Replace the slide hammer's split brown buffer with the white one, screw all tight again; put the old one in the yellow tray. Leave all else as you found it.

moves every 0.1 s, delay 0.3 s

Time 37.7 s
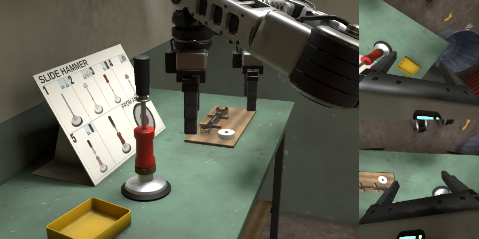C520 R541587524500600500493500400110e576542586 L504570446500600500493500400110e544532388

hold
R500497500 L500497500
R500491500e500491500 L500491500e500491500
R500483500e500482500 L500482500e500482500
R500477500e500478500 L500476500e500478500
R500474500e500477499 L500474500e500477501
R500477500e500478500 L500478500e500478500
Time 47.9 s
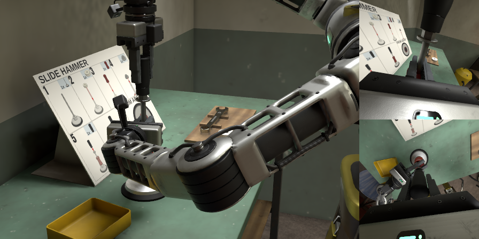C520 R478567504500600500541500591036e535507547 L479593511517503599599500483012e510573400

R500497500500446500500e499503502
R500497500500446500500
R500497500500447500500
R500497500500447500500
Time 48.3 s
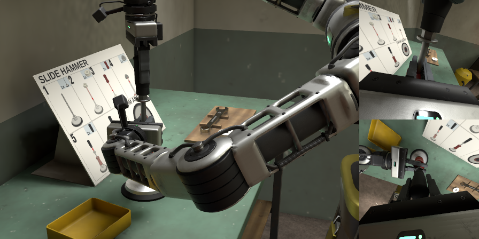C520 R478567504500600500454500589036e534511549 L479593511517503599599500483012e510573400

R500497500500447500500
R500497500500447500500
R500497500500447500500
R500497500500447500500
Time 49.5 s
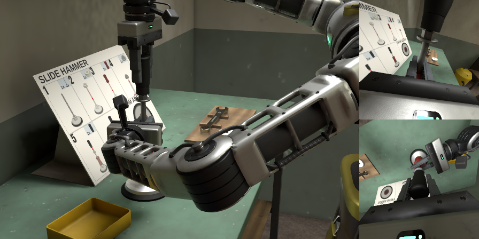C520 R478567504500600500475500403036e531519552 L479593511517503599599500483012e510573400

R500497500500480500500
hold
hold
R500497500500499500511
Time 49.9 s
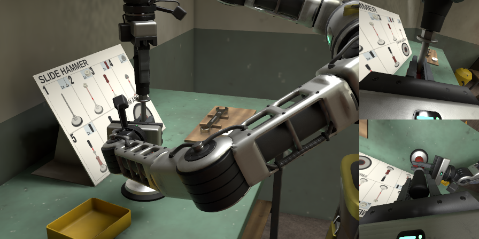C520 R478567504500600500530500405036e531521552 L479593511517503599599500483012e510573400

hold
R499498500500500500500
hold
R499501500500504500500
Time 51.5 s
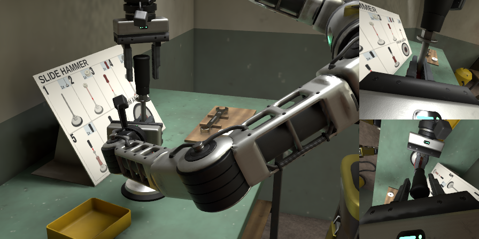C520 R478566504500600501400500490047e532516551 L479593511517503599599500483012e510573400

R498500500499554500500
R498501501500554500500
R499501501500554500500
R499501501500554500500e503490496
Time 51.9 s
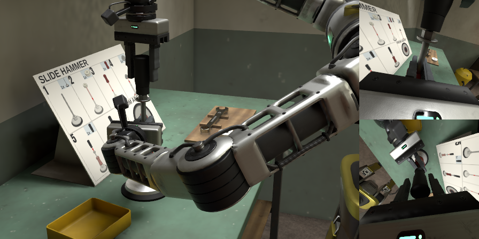C520 R478566504500600500426500567047e533513550 L479593511517503599599500483012e510573400

R499501500500554499500
R499501500499554500500
R498501501500554500500
R498500501500554500500
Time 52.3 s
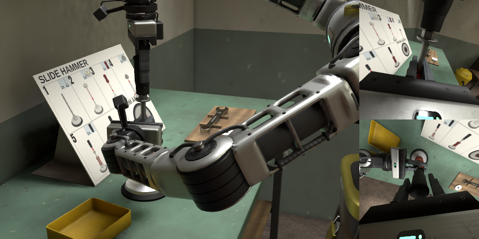C520 R478566504500600500489500599047e534510549 L479593511517503599599500483012e510573400

R499501500500554500500e504490493
R499501500500554500500
R499501500500554499500
R498501501499551499500
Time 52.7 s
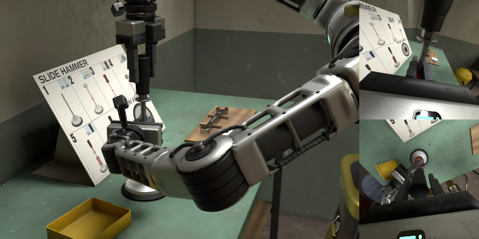C520 R478566504500600500573500568047e536505546 L479593511517503599599500483012e510573400

R498500501500532500500
hold
hold
hold
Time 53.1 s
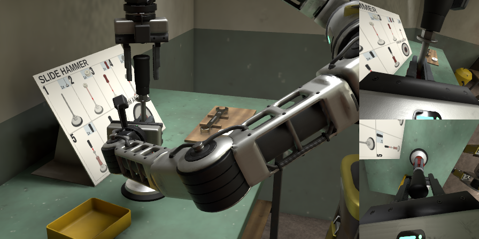C520 R478566504500600500600500508047e537503544 L479593511517503599599500483012e510573400

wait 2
R498502501
hold
R498502501
hold
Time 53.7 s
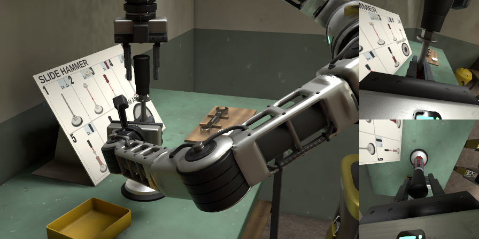C520 R478566504500600500600500505047e537502544 L479593511517503599599500483012e510573400

hold
R499501501499500500478
hold
hold
hold
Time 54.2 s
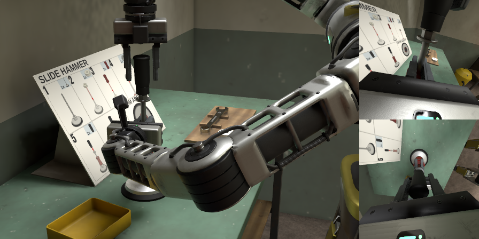C520 R478567504500600500600500505046e537503544 L479593511517503599599500483012e510573400

R499500501500497500500
R499500501500478500500
R499499501500458500500
R499499501500449500500
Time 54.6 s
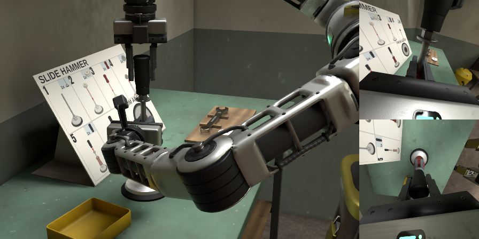C520 R478567504500600500600500507036e537503544 L479593511517503599599500483012e510573400

R499498501500448500500
R499498501500448500500e498504503
R499498501500448500500
R499498500500448500500
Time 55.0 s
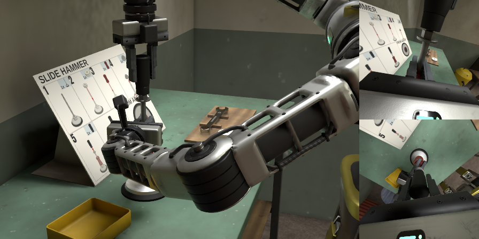C520 R478567504500600500577500563036e536505546 L479593511517503599599500483012e510573400

R498498500500448500500
R498498500500448500500
R498498500500448501500
R498498500500448501500
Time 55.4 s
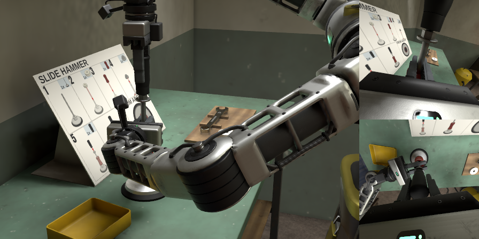C520 R478567504501600500499500600036e534509548 L479593511517503599599500483012e510573400

R499498500500447500500
R499498500500447500500
R499498500500448500500e499502500
R499498500500448500500
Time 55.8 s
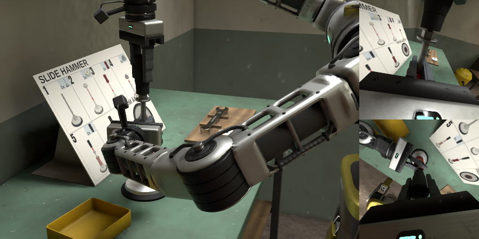C520 R478567504500600500435500576036e534512550 L479593511517503599599500483012e510573400

R499498500500448500500
R499498500500448500500
R499498500500447500500
R499498500500447500500
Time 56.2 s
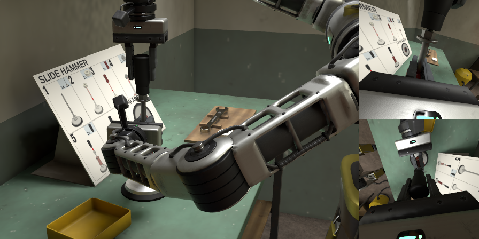C520 R478567504500600500400500506036e533514550 L479593511517503599599500483012e510573400

R499498500500448500500
R499498500500448500500
R499498500500448500500
R499498500500448500500e500501500
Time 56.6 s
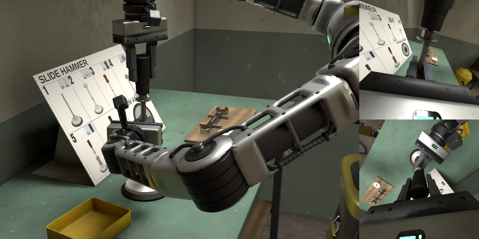C520 R478566504500600500427500432036e532518551 L479593511517503599599500483012e510573400

R500498500500448500500
R500498500500447500500
R500498500500451500500
R500498500500470500500
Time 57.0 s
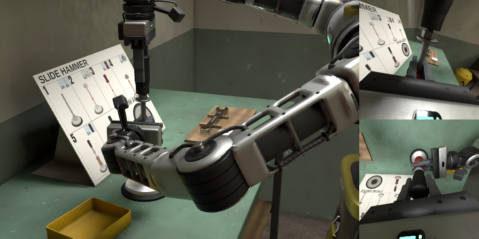C520 R478566504500600500507500400036e531520551 L479593511517503599599500483012e510573400

hold
R499498500500498500500
hold
hold
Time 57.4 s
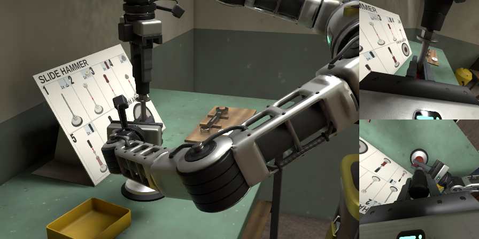C520 R478566504500600500551500414036e531521552 L479593511517503599599500483012e510573400

R500498500500500500511
hold
hold
hold
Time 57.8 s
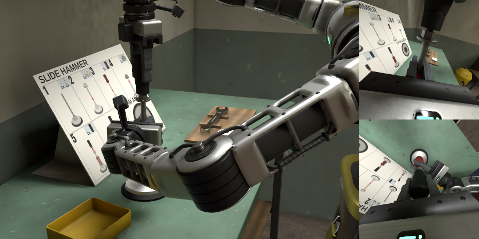C520 R478566504500600500552500415047e531521551 L479593511517503599599500483012e510573400

R498502501500504500500
R498502501500523500500
R499503501500543500500
R499503501499552500500
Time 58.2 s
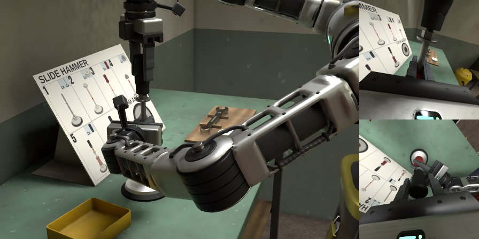C520 R478566504500600500550500414047e531521552 L479593511517503599599500483012e510573400

R498502501499554500500e502493500
R498502500500554499500
R499501500500553499500
R499501501499553500500
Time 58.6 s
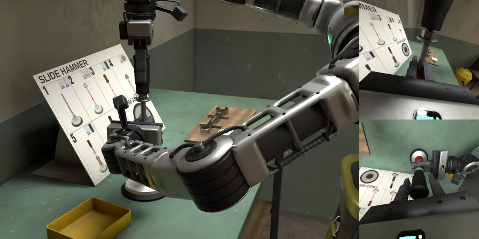C520 R478566504499600500479500402047e532519552 L479593511517503599599500483012e510573400

R499501501499554500500
R499501501500554500500
R498501500500553500500
R498501500500553500500e502491496
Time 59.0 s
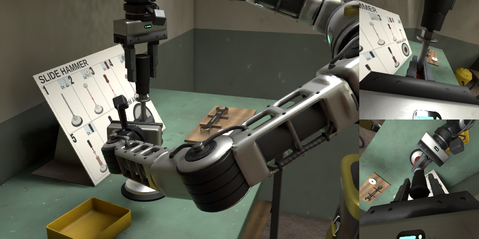C520 R478566504500600500414500448047e532517551 L479593511517503599599500483012e510573400

R499500500500553500500
R499500501500553500500
R499501501499554500500
R498501501499554500500
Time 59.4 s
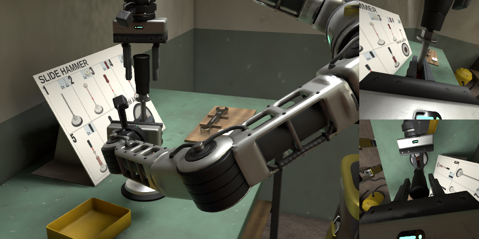C520 R478566504500600501401500517047e533515550 L479593511517503599599500483012e510573400

R498501501500553499500
R499501500500553499500
R499501500500553500500e504490496
R499501501500553500500
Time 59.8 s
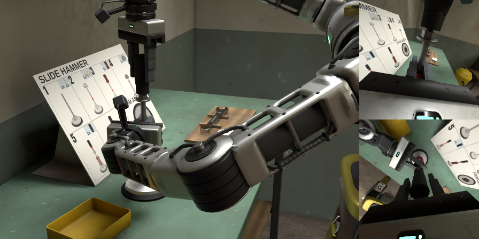C520 R478566504500600500446500584047e534512550 L479593511517503599599500483012e510573400

R498500500500554500500
R498500500500554500500
R499501501500553500500
R499501501500553500500
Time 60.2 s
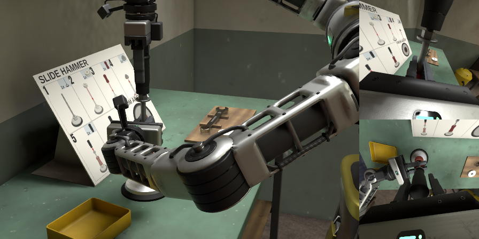C520 R478566504500600500524500597047e535509548 L479593511517503599599500483012e510573400

R498501500500550500500
R498501500500531500500
R499501501
hold
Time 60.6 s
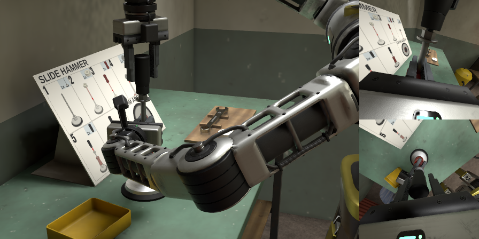C520 R478566504500600500591500541047e536505545 L479593511517503599599500483012e510573400

hold
R498501500499500499478
hold
R499501501500500500500
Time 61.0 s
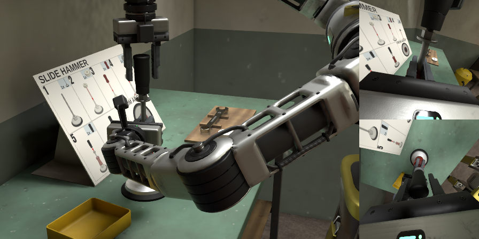C520 R478566504500600500594500533047e536504545 L479593511517503599599500483012e510573400

hold
R499501501500496500500
R499500500500477500500e499500500
R499500500500457500500
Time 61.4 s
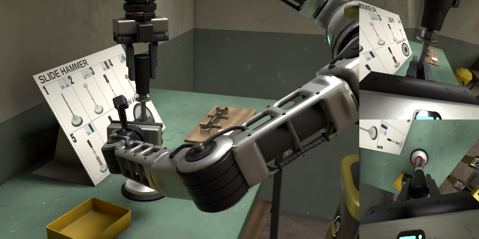C520 R478566504500600500594500533036e536504545 L479593511517503599599500483012e510573400

R499499501500448500500
R499499501500447500500
R499499500500447500500
R499499500500447500500
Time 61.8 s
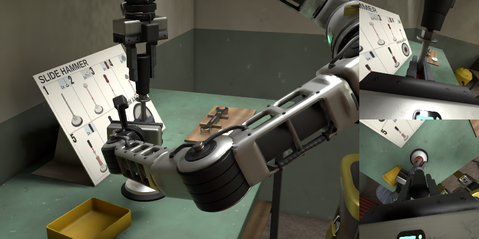C520 R478566504500600500564500577036e536506547 L479593511517503599599500483012e510573400

R499499500500447500500
R498498500500446500500
R498498500500446500500
R499498500500447500500e499503501
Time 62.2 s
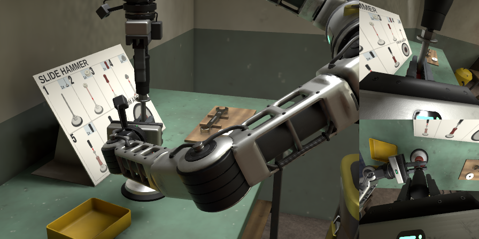C520 R478566504500600500488500599036e534510549 L479593511517503599599500483012e510573400

R499499500500447500500
R499499500500447500500
R499499500500447500500
R499499500500446500500
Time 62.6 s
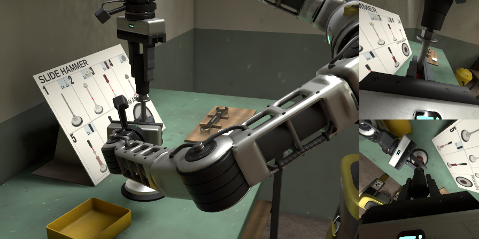C520 R478566504500600500425500567036e533512550 L479593511517503599599500483012e510573400

R499499500500446500500
R499499499500447500500
R499499499500447500500
R499499500500446500500e500502501
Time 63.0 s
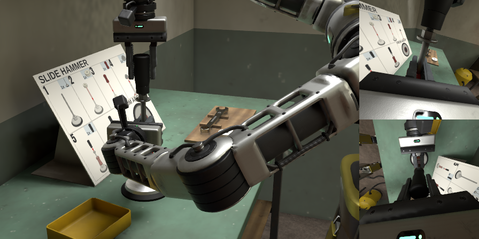C520 R478566504500600500402500481036e532516551 L479593511517503599599500483012e510573400

R499499500500446500500
R499499500500447500500
R499499500500447500500
R500499500500446500500
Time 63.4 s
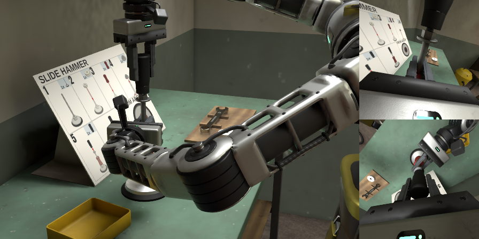C520 R478566504500600500439500421036e532518551 L479593511517503599599500483012e510573400

R500499500500446500500
R500499500500450500500
R500499500500469500500
hold
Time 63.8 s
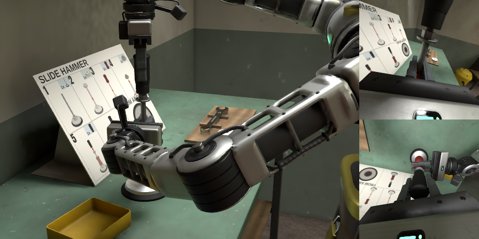C520 R478566504500600500516500401036e531520552 L479593511517503599599500483012e510573400

hold
hold
R500499500500500500511
hold
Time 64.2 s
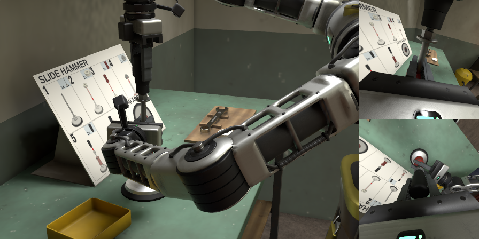C520 R478566504500600500551500414036e531521552 L479593511517503599599500483012e510573400

hold
hold
R498502501500513499500
R498502501500534499500e502495499
R498502501500549500500
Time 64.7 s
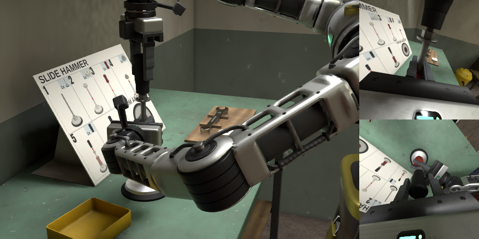C520 R478565504499600500551500414047e531521552 L479593511517503599599500483012e510573400

R499502501500553500500
R499503501499553500500
R498502500499554500500
R499501500500554500500
